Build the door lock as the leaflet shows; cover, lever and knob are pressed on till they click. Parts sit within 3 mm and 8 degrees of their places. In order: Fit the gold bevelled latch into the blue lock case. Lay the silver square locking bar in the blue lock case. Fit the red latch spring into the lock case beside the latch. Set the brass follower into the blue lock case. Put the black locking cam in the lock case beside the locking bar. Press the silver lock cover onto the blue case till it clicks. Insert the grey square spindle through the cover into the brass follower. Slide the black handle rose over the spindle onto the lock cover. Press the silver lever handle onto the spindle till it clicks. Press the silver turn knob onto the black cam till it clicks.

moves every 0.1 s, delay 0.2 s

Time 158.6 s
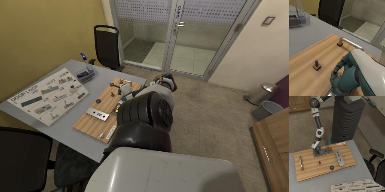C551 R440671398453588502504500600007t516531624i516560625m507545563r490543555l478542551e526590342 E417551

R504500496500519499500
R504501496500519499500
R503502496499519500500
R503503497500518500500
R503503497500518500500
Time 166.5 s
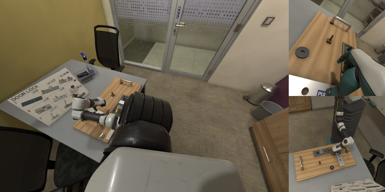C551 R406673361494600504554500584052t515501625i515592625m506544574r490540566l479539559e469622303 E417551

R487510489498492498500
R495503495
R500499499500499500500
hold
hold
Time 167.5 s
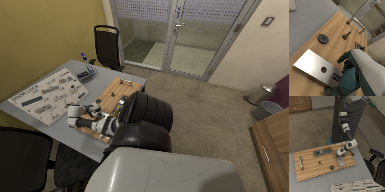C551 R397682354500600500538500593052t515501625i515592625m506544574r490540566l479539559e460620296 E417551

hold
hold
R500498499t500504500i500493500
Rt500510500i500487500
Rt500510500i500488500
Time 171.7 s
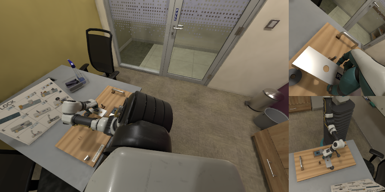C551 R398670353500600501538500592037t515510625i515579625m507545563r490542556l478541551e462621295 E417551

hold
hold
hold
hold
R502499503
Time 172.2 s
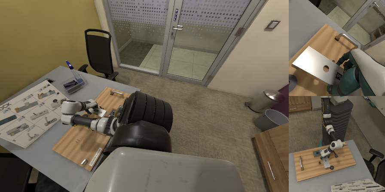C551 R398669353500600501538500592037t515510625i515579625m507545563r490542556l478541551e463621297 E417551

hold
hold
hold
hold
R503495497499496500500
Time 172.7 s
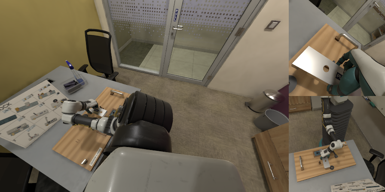C551 R398670354500600500538500592037t515510625i515579625m507545563r490542556l478541551e463620298 E417551

R506493497498491500500
R509491496497486500500
R510490495496483501500
R510491494497482501500
R510493494497482500500
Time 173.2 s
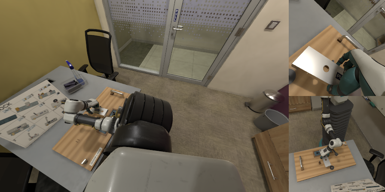C551 R400668353500600498528502596037t515510625i515579625m507545563r490542556l478541551e468623299 E417551

R510494494498482500500
R509495494498481501500
R509497495498482501500
R509498495499482500500
R510499494500482500500
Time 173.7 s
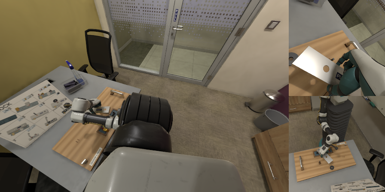C551 R405666350501600493492507599037t515510625i515579625m507545563r490542556l478541551e481626302 E417551

R510500494500481501500
R509500494499481501500
R508500494500482501500
R508501494500482501500
R509502494501482501500t502521497r499501499
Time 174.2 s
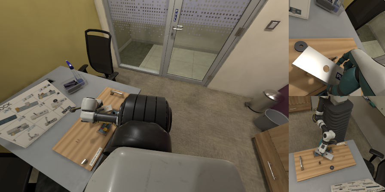C551 R409666347503600492460508591037t515510625i515579625m507545563r490542556l478541551e494626307 E417551

R509502494501482501500
R509502494501481501500
R508503494501481501500
R508504494501482502500
R508506494501482502500
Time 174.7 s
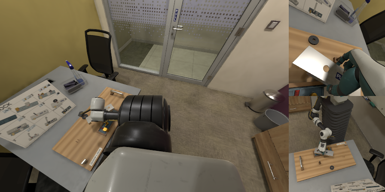C551 R414668345503600495433506574037t516510624i515579625m507545563r490543556l478542551e507623313 E417551

R509506494501482502500
R509508494501482502500
R508509495501482502500
R506508496501485502500
R505507496500489502500
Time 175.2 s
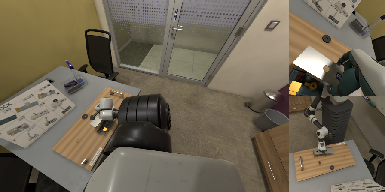C551 R418672342501600498413502548037t516510624i515579625m507545563r490543556l478542551e518618319 E417551

R503503497500494501500
hold
hold
R499499499500500500500
hold
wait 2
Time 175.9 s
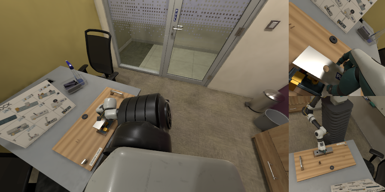C551 R420675341499600498407500536037t516510624i515579625m507545563r490543556l478542551e522615322 E417551

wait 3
R500499498
R502500498
R505500497
R506500497501500500500
R505500497
R504500497
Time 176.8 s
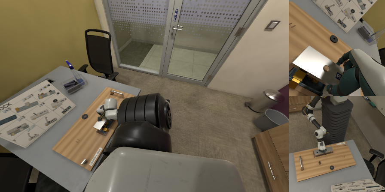C551 R421675341499600498407500536037t516510624i515579625m507545563r490543556l478542551e523615321 E417551

R505500497500499500500
R505501497
R505500497
R504500496501500500500
R504501497
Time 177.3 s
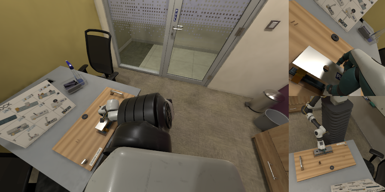C551 R424676340499600499406500535037t516510624i515579625m507545563r490543556l478542551e525614321 E417551

R502503498
R500504499
R498504499
R499505499
R499505499
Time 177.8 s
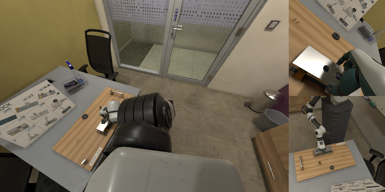C551 R425678339499600499406499535037t516510624i515579625m507545563r490543556l478542551e527614320 E417551

R500505499
R499504499
R499504499
R499504499
R500504499t500521497
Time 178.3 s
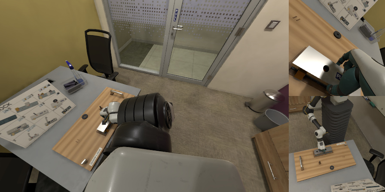C551 R425682339499600500406499535037t516510624i515579625m507545563r490543556l478542551e526616317 E417551

R500504499
R499505499
R499505500
R499504499
R500504499
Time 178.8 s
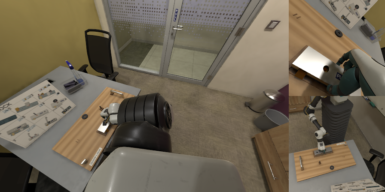C551 R425685339499600500406499535037t515510624i515579625m507545563r490543556l478542551e525618315 E417551

R500503499
hold
hold
R499500499t502528496i503473494m500500501r500500501
R499503499t503543489i505459486
R499505499t504549485i506454482
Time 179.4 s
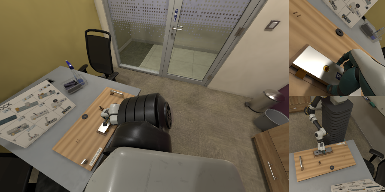C551 R425687339499600500406499535037t515510624i515579625m507545563r490543556l478542551e524619314 E417551

R500507499t504551483i506453480
R500509499t504551483m500500499r500500499
R499510499
R499510500
hold
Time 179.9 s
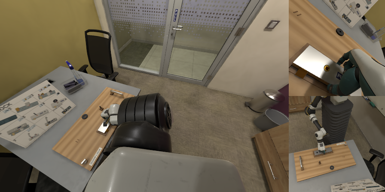C551 R425687340499600500406499535035t515512624i515579625m507545563r490543556l478542551e523619314 E417551

hold
R500510500
hold
hold
hold
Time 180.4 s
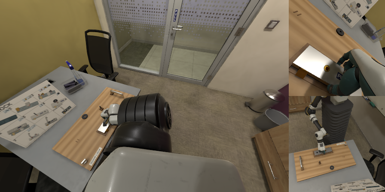C551 R424688340499600500406499535036t515511624i515578624m507545562r490543556l478541551e522620314 E417551

hold
hold
R500504499
R500499499t503539490i505462489
R499499499t501513499i502486499
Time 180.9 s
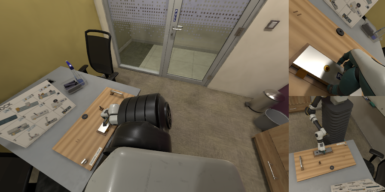C551 R424688340499600500406500535036t515511624i515579624m507545562r490543556l478541551e522620314 E417551

Rt500498500i499500500
Rt499497500i499503500
Rt499496500i499505500
Rt500493499i500510500m500499505r500500503l500500503
Rt500495500m500498507r500499504l500499503
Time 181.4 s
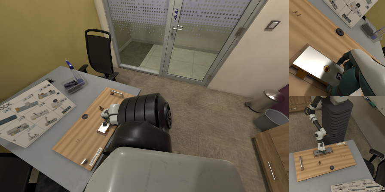C551 R425687339499600499406500535040t515508624i515581625m507545562r490543556l478541551e524619313 E417551

Rt500499500i500504500m500499509r500498507l501498506
Rt500502501m500500506r500499504
Rm500501504r500501503l500500503
Rt500502500r500500502l500500502
Rm500500502r500500502
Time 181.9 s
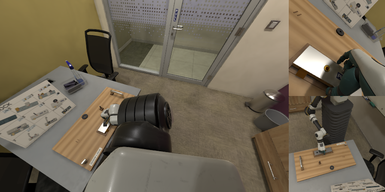C551 R425687339499600499406499535048t515504624i515589625m507543572r490541563l479539557e524619313 E417551

hold
Rr500499501l501500501
R499496499r500499501
R499492500
R499488500
R499484499500500499500
R497482501t500512500i501486500
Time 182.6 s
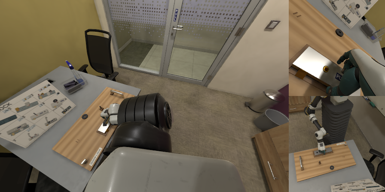C551 R425686339499600500406499535046t515505624i515589625m507543574r490540566l479539559e524619314 E417551

R494481506
R489481512t500512500i500487500
R485481516t500509500i500489500
R483482518t500508500i500489500
R482483520501501500500t500508500i500496500
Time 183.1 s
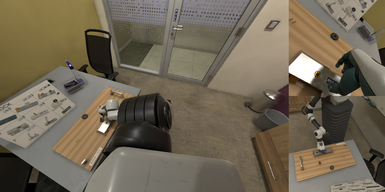C551 R422677343500600500406500535026t515517624i515574625m507543574r490540566l479539559e524614321 E417551

R482486521t500504500i500496500
R480487522500501500500t500503500
R480490523t500501500i500500501
R479493523500501500500t500511497i501490497m500500499r500500499l500500499
R479496523t500503500i500499500m499500500r500500501l500499500
